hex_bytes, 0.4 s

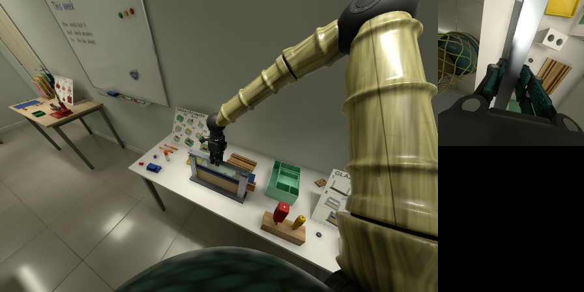R -13 570 534, -1 100 0, 45 0 89, 30. Base. Camera 826, 0 66 75, 100 0 0

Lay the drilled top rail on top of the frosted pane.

7FB7FE8CA800800800FFF800800800
